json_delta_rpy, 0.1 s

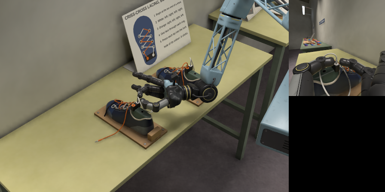R 674 19 147, 70 71 6, 71 -70 -1, 12, tips 0 -19 158, 30 125 157, 0 17 160, -30 120 161. Base. Camera 60 969 1087, 41 -66 -63, -86 -52 -2

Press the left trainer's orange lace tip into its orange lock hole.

{"arm": {"position": {"x": -2.9, "y": -3.2, "z": 2.0}}}
